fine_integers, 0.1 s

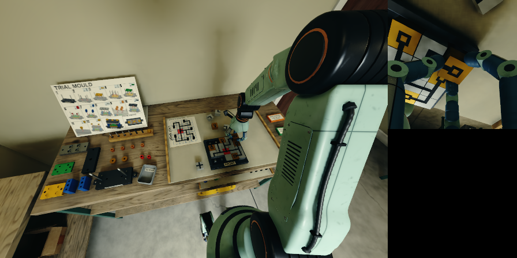R 404 -99 67, 0 -2 -100, 2 -100 2, 31, tips 0 -20 145, 22 12 146, -22 12 147. Base. Camera 44 197 682, 58 -11 -80, -18 -98 0
40368,-9868,6679,31206,256,-12,3080,0,-1952,14498,2202,1243,14643,-2225,1223,14656,0,0,0

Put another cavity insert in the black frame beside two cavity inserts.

40288,-9751,6179,31206,256,-12,1653,0,-1852,14498,1702,1143,14443,-1725,1123,14456,-20,6,-1
